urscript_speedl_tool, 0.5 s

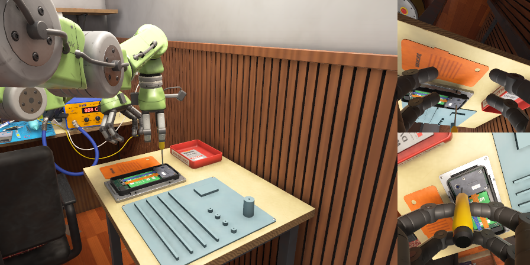R -123 287 743, 0 100 0, 21 0 -98, 11, tips 19 -14 130, 18 13 131, -18 6 130, -18 -6 130. L -224 323 863, 34 90 -26, 60 0 80, 60, tips 18 38 138, 18 -38 139, -18 -39 139, -18 38 139. Base. Camera 1218, 0 34 94, 100 0 0

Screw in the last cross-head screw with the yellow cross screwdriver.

speedl(in_tool([-0.004, 0.020, 0.000, 0.00, 0.00, -1.97]), a=5) # right
rq_move(255) # right
set_thumb([0.000, 0.000, 0.000]) # right
set_index([0.000, 0.000, 0.000]) # right
set_middle([0.000, 0.000, 0.000]) # right
set_ring([0.000, 0.000, 0.000]) # right
speedl(in_tool([0.000, 0.000, 0.000, 0.00, 0.00, 0.00]), a=5) # left
rq_move(133) # left
set_thumb([0.000, 0.000, 0.000]) # left
set_index([0.000, 0.000, 0.000]) # left
set_middle([0.000, 0.000, 0.000]) # left
set_ring([0.000, 0.000, 0.000]) # left
set_base([0.000, 0.000, 0.000])
